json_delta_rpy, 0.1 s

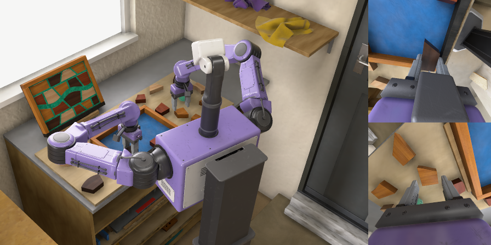R 544 -229 73, 0 0 -100, 11 99 0, 58. L 394 122 82, 0 0 -100, -97 -26 0, 38. Base. Camera -858 768 1457, 61 -45 -65, -55 -83 5

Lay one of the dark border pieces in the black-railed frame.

{"right": {"position": {"x": -0.5, "y": 0.6, "z": -5.9}}, "left": {"position": {"x": -0.4, "y": 0.0, "z": -7.7}, "grip": 0.38}}
